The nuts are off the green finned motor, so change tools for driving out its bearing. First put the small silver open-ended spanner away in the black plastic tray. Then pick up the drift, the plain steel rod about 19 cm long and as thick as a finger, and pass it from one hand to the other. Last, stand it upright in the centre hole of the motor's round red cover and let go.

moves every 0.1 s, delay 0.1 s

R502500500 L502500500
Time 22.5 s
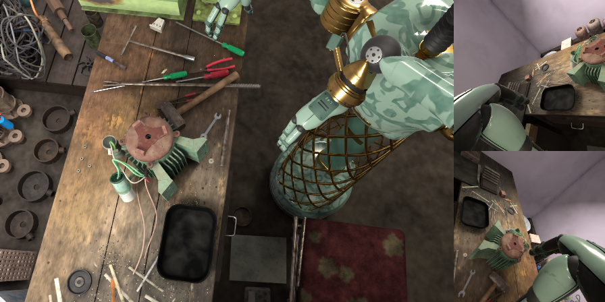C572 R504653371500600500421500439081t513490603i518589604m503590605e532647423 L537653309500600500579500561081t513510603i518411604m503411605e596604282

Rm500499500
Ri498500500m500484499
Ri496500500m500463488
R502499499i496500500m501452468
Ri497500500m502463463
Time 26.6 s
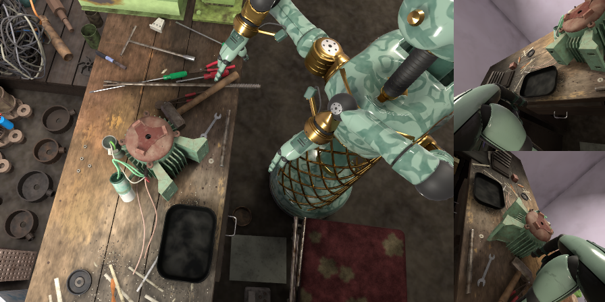C572 R504699371500600500421500439061t513489603i513589604m505537563e533691424 L537698309500600500579500561061t513511603i513411604m505463563e595648282

R501519500e499521499 L502520500e499521501
R502517500e498521498 L502518500e499521501
R502513500e496518497 L502513500e499518502
R502508500e498511498 L501508499e499511501
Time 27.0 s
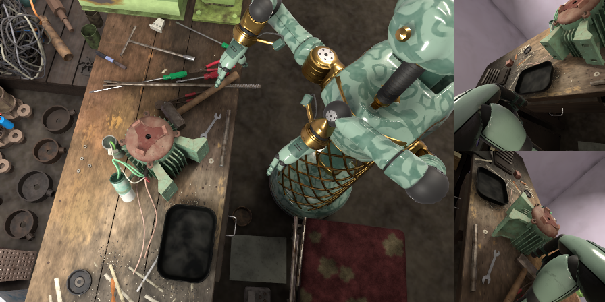C572 R504707371500600500421500439061t513489603i513589604m505537563e533700424 L537707309500600500579500561061t513511603i513411604m505463563e595657282

Le498504501
L502501500
hold
hold
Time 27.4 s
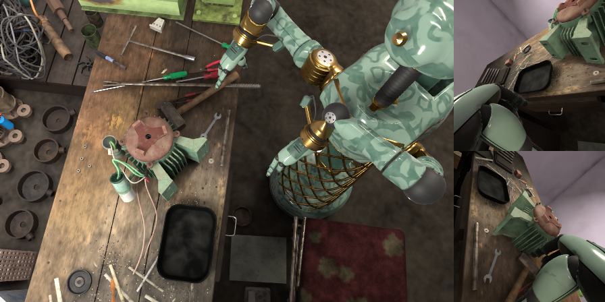C572 R504708371500600500421500439061t513489603i513589604m505537563e532702423 L537708309500600500579500561061t513511603i513411604m505463563e596659282

hold
R500501499500501500500t500505501i500496501
R500502498500503500500t500509500i499490498
R499504497500506500500t500512496i500487494
R498507496500509501500t500513489i500486487
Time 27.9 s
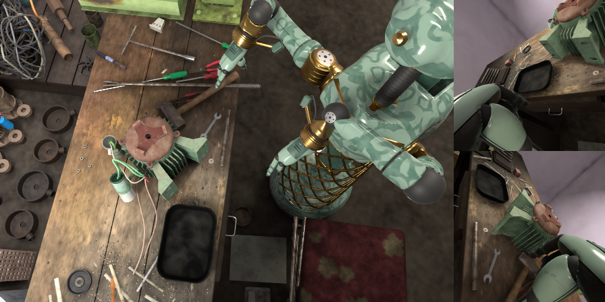C572 R504708371500600500419500441054t513494604i513584605m505537563e532702423 L537708309500600500579500561061t513511603i513411604m505463563e596659283

R497510494500512501500t500512487i500489488
R496512493500515500500t500511490i500490493
R494512492500517500500t501511495i501490498
R494513492500517500500t501510498i501490500
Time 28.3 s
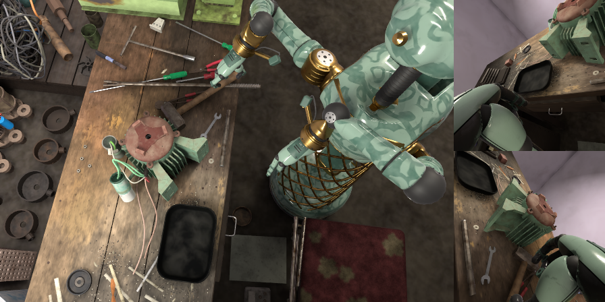C572 R502713369500600500410500456030t513510592i513567592m505537563e531702422 L537708309500600500579500561061t513511603i513411604m505463563e596659283

R494514492500517500500t501505500i501495500
R494513492500518501500t500502500i501496500
R495513492500518501500i500498500
R495514492500517500500t500501500
